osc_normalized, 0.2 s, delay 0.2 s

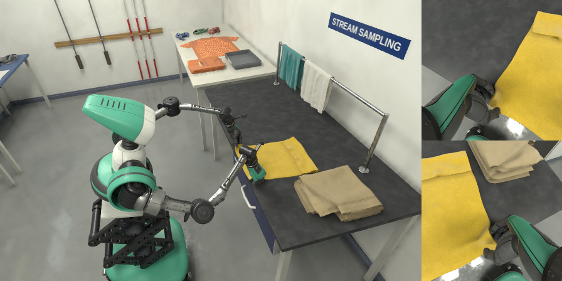R 660 -99 843, -6 56 -83, 56 -67 -49, 29, tips 15 25 124, 21 68 125, 4 68 125, -12 69 122, -28 71 109. L 663 157 843, -6 -55 -83, -56 -67 49, 29, tips 15 -25 124, 21 -69 125, 4 -69 125, -12 -69 122, -27 -71 109. Base. Camera 267 -970 1830, 16 77 -62, 96 -25 -7

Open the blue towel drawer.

[-0.007, -0.082, 0.018, 0.000, 0.000, 0.000, 0.41, 0.000, 0.000, 0.000, 0.000, 0.000, 0.000, 0.000, 0.000, 0.000, 0.000, 0.000, 0.000, 0.000, 0.000, 0.000, -0.007, 0.085, 0.018, 0.000, 0.000, 0.000, 0.40, 0.000, 0.000, 0.000, 0.000, 0.000, 0.000, 0.000, 0.000, 0.000, 0.000, 0.000, 0.000, 0.000, 0.000, 0.000, 0.000, 0.000, 0.000]
